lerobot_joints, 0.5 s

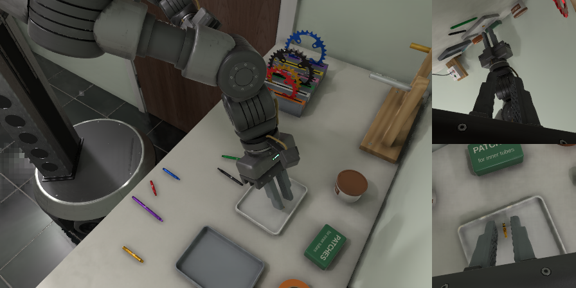R joints 80 42 -112 47 -49 -13 -28, 664 -602 35, 31 -39 -87, -79 -62 0, 19. L joints 37 -13 -53 66 -18 -12 -22, 565 -289 141, 41 -90 -17, 68 18 71, 20. Torso joints 761. Camera 527 -906 594, 3 63 -78, 100 -8 -3
{"right_j1.pos": 80.2, "right_j2.pos": 41.6, "right_j3.pos": -112.2, "right_j4.pos": 47.2, "right_j5.pos": -49.5, "right_j6.pos": -13.4, "right_j7.pos": -28.1, "right_grip.pos": 17, "left_j1.pos": 37.4, "left_j2.pos": -12.8, "left_j3.pos": -52.8, "left_j4.pos": 65.9, "left_j5.pos": -17.7, "left_j6.pos": -12.3, "left_j7.pos": -21.6, "left_grip.pos": 18, "t1.pos": 760.8}

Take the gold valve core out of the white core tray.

{"right_j1.pos": 78.2, "right_j2.pos": 39.5, "right_j3.pos": -112.4, "right_j4.pos": 42.2, "right_j5.pos": -47.7, "right_j6.pos": -11.2, "right_j7.pos": -29.6, "right_grip.pos": 12, "left_j1.pos": 37.4, "left_j2.pos": -12.8, "left_j3.pos": -52.8, "left_j4.pos": 65.9, "left_j5.pos": -17.7, "left_j6.pos": -12.3, "left_j7.pos": -21.6, "left_grip.pos": 18, "t1.pos": 760.7}
